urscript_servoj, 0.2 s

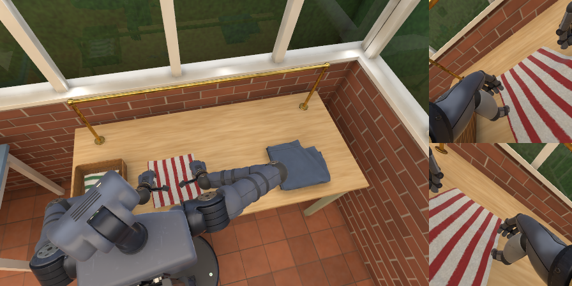R joints 38 68 -92 128 -9 -58 100, 388 -243 80, 13 8 -99, 99 -6 12, 40, tips 15 19 124, 21 74 126, 4 74 125, -12 74 121, -28 76 109. L joints 50 20 -100 111 1 -82 97, 405 -37 79, 11 -10 -99, -98 13 -12, 39, tips 15 -20 124, 21 -74 125, 4 -74 125, -12 -74 122, -28 -76 109. Torso joints 811. Base. Camera -104 -151 1273, 46 -19 -87, -32 -95 3
servoj([0.6687, 1.1903, -1.5988, 2.2278, -0.1524, -1.0132, 1.7505]) # right
rq_move(150) # right
set_thumb([0.015, 0.019, 0.124]) # right
set_index([0.021, 0.074, 0.126]) # right
set_middle([0.004, 0.074, 0.125]) # right
set_ring([-0.012, 0.074, 0.121]) # right
set_little([-0.028, 0.076, 0.109]) # right
servoj([0.8667, 0.3427, -1.7447, 1.9441, 0.0215, -1.4303, 1.6952]) # left
rq_move(151) # left
set_thumb([0.015, -0.020, 0.124]) # left
set_index([0.021, -0.074, 0.125]) # left
set_middle([0.004, -0.074, 0.125]) # left
set_ring([-0.012, -0.074, 0.122]) # left
set_little([-0.028, -0.076, 0.109]) # left
set_torso([0.811])
set_base([0.000, 0.000, 0.0000])

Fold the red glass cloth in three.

servoj([0.7022, 1.1374, -1.5746, 2.1395, -0.1348, -0.9812, 1.7438]) # right
rq_move(149) # right
set_ring([-0.012, 0.074, 0.122]) # right
set_little([-0.027, 0.076, 0.110]) # right
servoj([0.8953, 0.3322, -1.7239, 1.8503, 0.0257, -1.3439, 1.6789]) # left
rq_move(150) # left
set_ring([-0.013, -0.074, 0.122]) # left
set_torso([0.812])
set_base([0.000, 0.000, 0.0002])
